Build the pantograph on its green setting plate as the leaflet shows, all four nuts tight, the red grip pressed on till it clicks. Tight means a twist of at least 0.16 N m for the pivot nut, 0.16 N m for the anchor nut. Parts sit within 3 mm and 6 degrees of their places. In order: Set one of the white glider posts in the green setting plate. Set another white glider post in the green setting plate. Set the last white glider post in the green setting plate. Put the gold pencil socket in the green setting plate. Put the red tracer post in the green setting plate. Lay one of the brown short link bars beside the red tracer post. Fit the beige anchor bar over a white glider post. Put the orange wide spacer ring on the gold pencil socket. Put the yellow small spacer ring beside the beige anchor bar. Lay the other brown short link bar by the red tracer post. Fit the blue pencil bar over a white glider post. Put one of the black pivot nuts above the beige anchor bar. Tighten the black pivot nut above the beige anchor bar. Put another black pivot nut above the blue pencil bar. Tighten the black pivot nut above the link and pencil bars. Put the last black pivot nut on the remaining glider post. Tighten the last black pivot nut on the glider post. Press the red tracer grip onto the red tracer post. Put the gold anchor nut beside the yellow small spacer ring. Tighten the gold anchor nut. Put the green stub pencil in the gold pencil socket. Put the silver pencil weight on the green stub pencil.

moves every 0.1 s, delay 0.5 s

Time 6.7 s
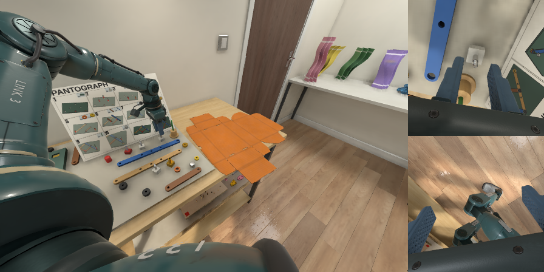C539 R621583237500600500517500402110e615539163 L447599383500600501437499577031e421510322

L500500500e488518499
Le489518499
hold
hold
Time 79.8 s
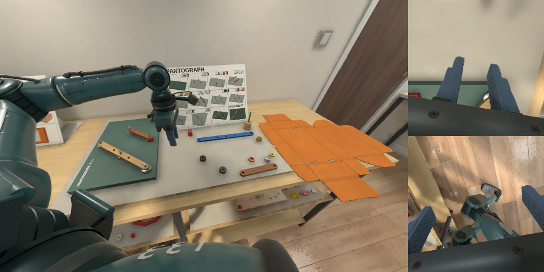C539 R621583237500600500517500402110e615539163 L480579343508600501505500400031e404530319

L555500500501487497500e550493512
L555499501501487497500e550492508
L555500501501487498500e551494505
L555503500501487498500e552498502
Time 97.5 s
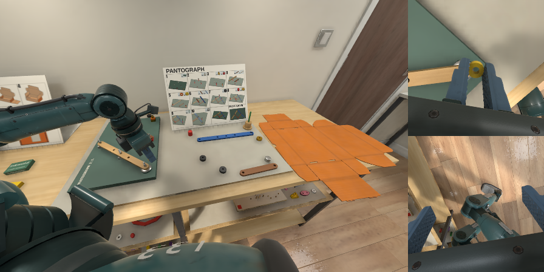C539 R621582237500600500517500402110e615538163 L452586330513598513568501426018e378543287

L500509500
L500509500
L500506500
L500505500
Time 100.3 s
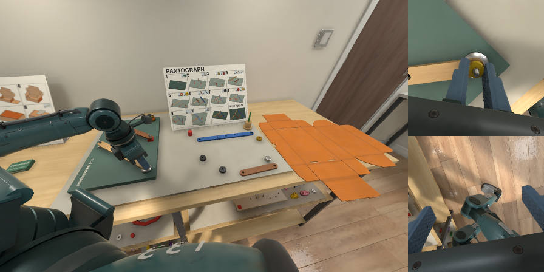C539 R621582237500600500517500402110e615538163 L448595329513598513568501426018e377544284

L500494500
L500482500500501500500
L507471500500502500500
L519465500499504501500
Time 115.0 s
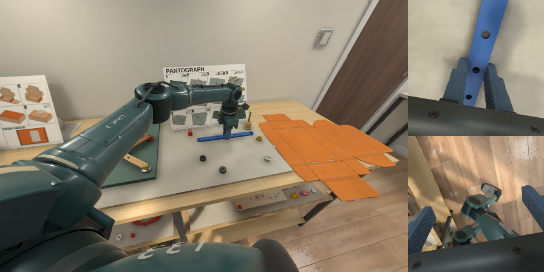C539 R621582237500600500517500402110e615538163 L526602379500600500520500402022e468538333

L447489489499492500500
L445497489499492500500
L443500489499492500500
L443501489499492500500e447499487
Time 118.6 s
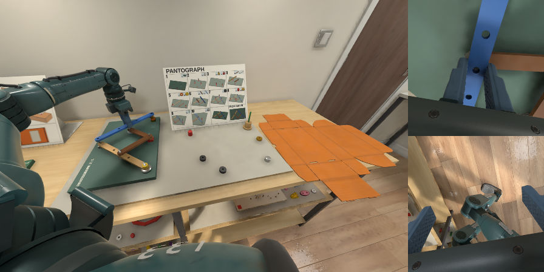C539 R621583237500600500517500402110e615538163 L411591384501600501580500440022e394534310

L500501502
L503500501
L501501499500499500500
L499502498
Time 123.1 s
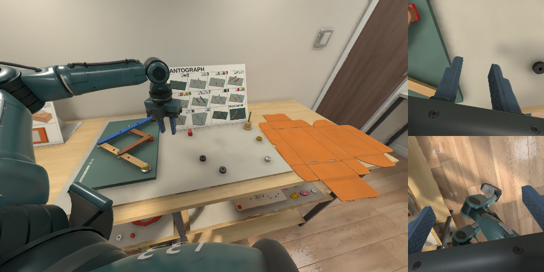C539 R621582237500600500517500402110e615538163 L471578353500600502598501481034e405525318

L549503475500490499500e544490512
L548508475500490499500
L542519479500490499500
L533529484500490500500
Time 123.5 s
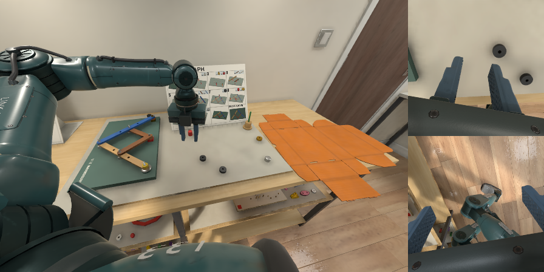C539 R621582237500600500517500402110e615538163 L493578342500600501600500495034e420519325

L519532490499490500500
L509528495500491499500
L502517499
L500507500500498499500
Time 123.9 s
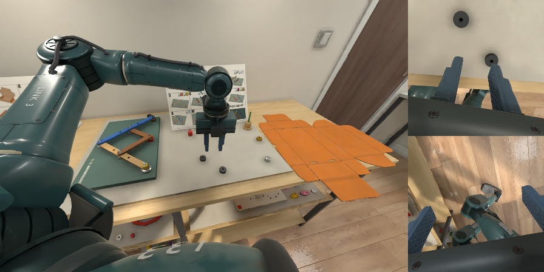C539 R620583237500600500517500402110e615538163 L512582332500600502600500509034e438517330

hold
L500500500500500500500
L500501500
L499508500e502500500
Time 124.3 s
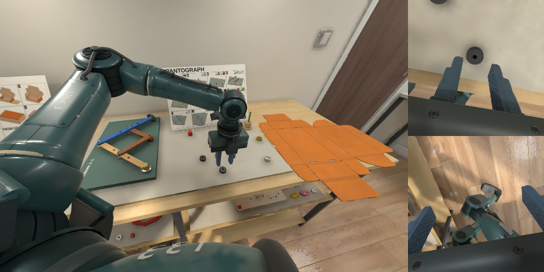C539 R621583237500600500517500402110e615538163 L518593330500600501598500521034e445521332

L499515500
L499517500
L499516500
L500512500
L500508499
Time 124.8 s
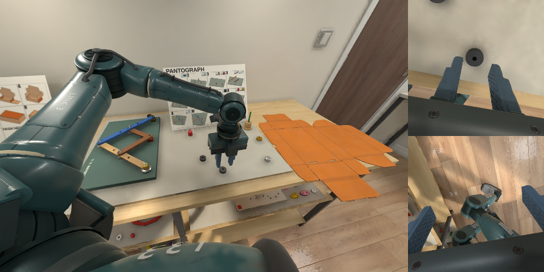C539 R621583237500600500517500402110e615538163 L518594330501600501598499522034e445521332

hold
L500501500500500500481
hold
hold
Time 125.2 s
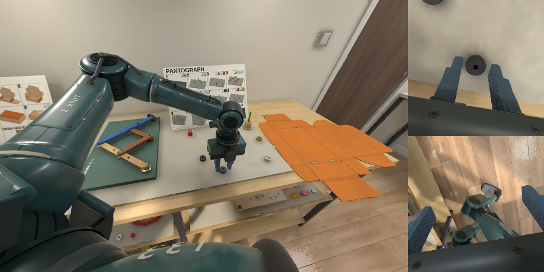C539 R621583237500600500517500402110e615538163 L518601330500600501598499522034e446524333

hold
L499498500
L497490500500496500500
L491482501500490500500
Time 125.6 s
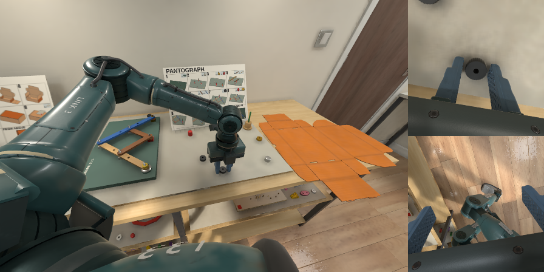C539 R621583237500600500517500402110e615538163 L518602330500600501598499522026e446525333

L475480504500483500500
L459484506500477500500e457490491
L449489508500474500500e449493487
L446493508500473500500e447498483
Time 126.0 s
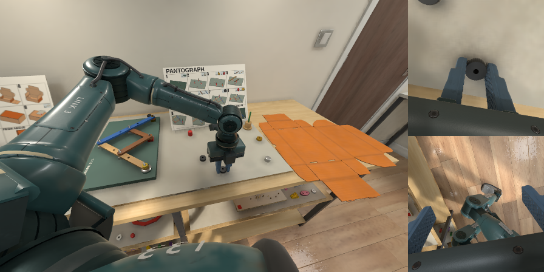C539 R621583237500600500517500402110e615538163 L517601330500600501597499524025e445524333

L445494508500473501500
L445494508500474501500
L445495508500474501500
L445495508500473501500
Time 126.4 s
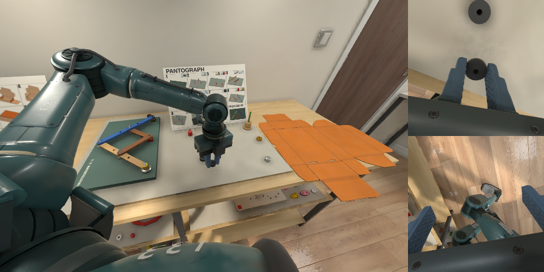C539 R621583237500600500517500402110e615538163 L502594332501600502586498552025e429520329

L445495508500473501500
L445494508500474500500
L445495508500474500500
L444495509500473501500
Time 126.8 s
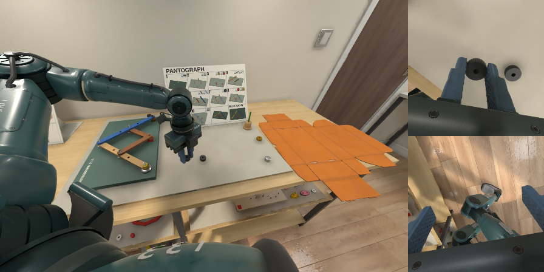C539 R621582237500600500517500402110e615538163 L479592335501600502560498580025e407523319

L444494509500473501500
L445494509500473501500
L447495508500474501500
L450495508500474501500
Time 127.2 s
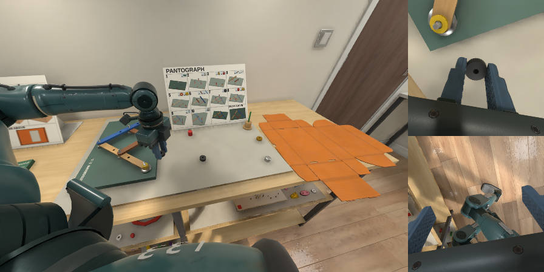C539 R621582237500600500517500402110e615538163 L456589338501600501525498597025e388533304

L458495507500473501500e494516482
L467496506500475501500e496514487
L482498504500484501500
hold
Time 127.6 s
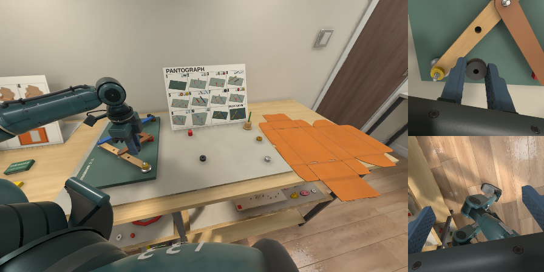C539 R621582237500600500517500402110e615538163 L433587341500600501486499599025e379543289

L499500500
hold
L500500500
L501504500
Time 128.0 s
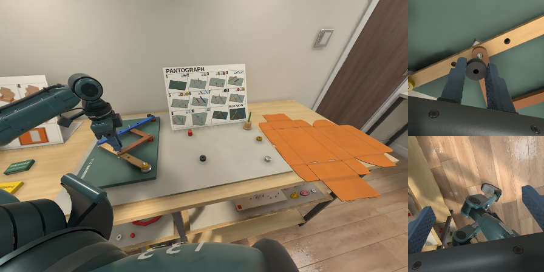C539 R621583237500600500517500402110e615538163 L419586343500600501455499589025e377549283

L501507500
L501507500
L500506501
L500506501
L500506500
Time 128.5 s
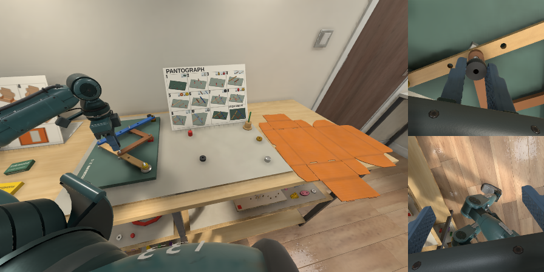C539 R621583237500600500517500402110e615538163 L419586343499600501454499589025e377549283

L500505500
L499505500500504500500
L499503500500524500500
L500501500500546500500
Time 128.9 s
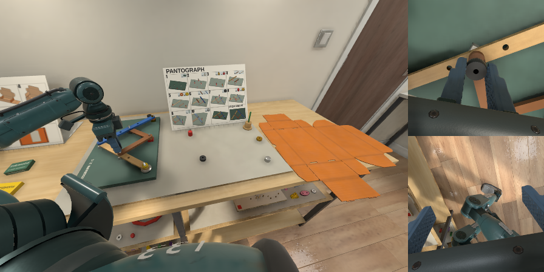C539 R621583237500600500517500402110e615538163 L419589343499600501454499589025e377549283

L500500500500557500500e499502498
L500500500500559500500
L500500500500560500500
L500500500500560500500
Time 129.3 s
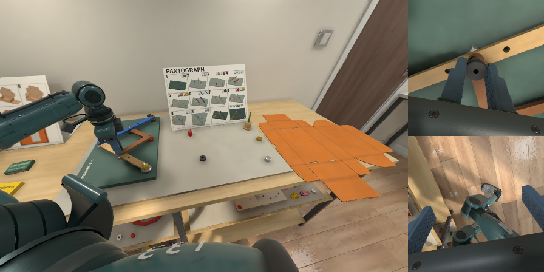C539 R621583237500600500517500402110e615538163 L419591343499600501459499591025e377549282

L500501501500560500500e501502501
L500501501500560500500
L500500500500560500500
L500501500500560500500
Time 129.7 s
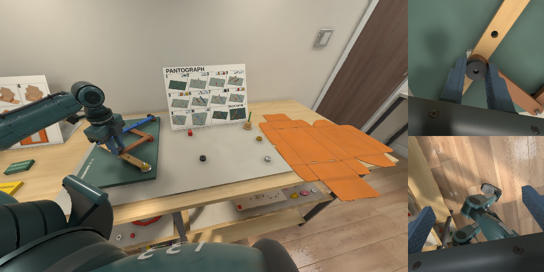C539 R620582237500600500517500402110e615538163 L419591343500600501538499592025e376549282

L500501500500560500500e500501500
L500501501500560500500
L500501501500560500500
L500501500500560500500
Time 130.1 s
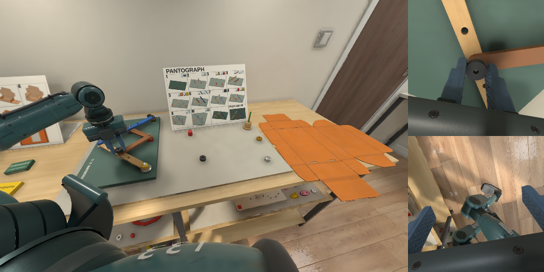C539 R621583237500600500517500402110e615538163 L419591343500600501595499531025e377549282

L500501500500560500500e500503499
L500501500500560500500
L500501500500560500500
L500501500500560500500
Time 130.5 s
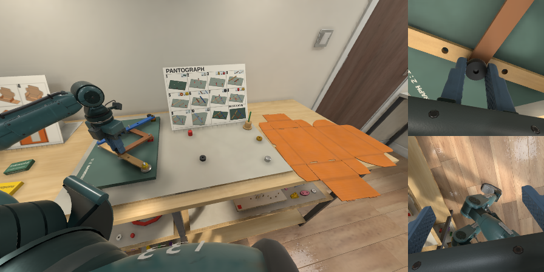C539 R620582237500600500517500402110e615538163 L419591343500600500585500447025e377548283

L500501500500560500500
L500501500500560500500e501502501
L500501500500560500500
L500501500500560500500
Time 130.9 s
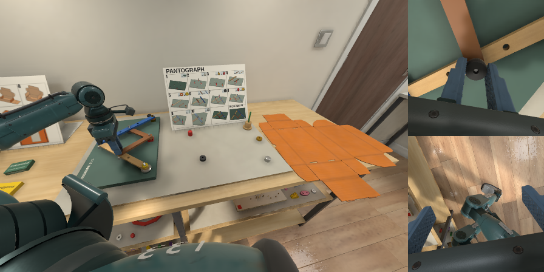C539 R621583237500600500517500402110e615538163 L419591343500600500515500401025e377549283

L500501500500560500500
L500501500500560500500e501501501
L500501500500560500500
L500501500500556500500
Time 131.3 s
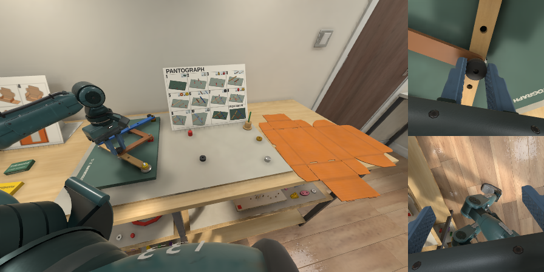C539 R621583237500600500517500402110e615538163 L419591343500600500435500424025e377549283

L500501500500536500500
L500501500500514500500
hold
L500501500500500500500
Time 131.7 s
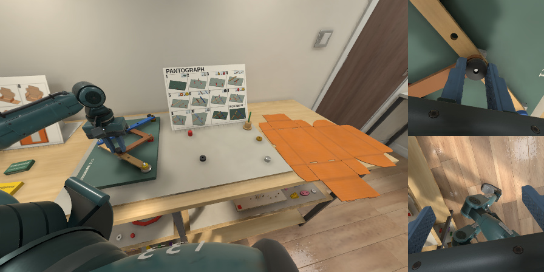C539 R621583237500600500517500402110e615538163 L419591343499600500400499501025e377549283

L500501500500500500515
L500501500500500500506
hold
hold
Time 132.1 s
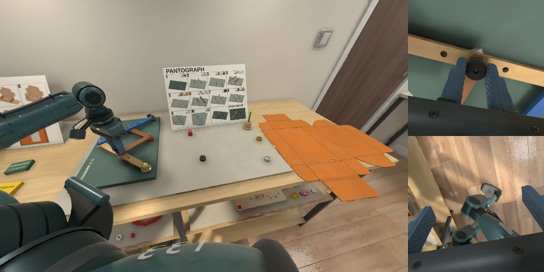C539 R621583237500600500517500402110e615538163 L419591343499600501409499543025e377548283

L500499500500496500500
L500499500500476500500
L500499500500455500500e501504501
L500499500500444500500
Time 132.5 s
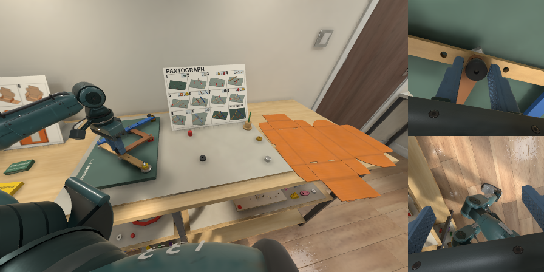C539 R621582237500600500517500402110e615538163 L419592343499600501410499543031e377548282

L500499501500441499500
L500500500500441500500
L500500500500441500500
L500500500500441500500e500503499
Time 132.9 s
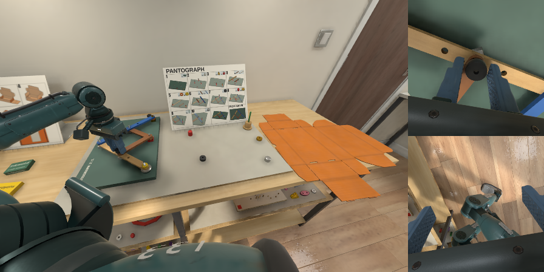C539 R621582237500600500517500402110e615538163 L419591343499600500401499512031e377549283

L500500500500441500500
L500500501500441500500
L500501500500441500500
L500500500500441500500
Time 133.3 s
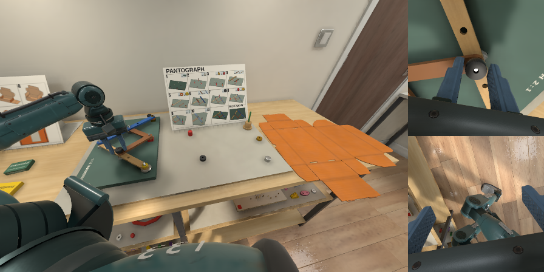C539 R621582237500600500517500402110e615538163 L419591343500600500426500433031e377548283

L500500500500441500500e501503501
L500500500500441499500
L500500500500441499500
L500500500500441500500
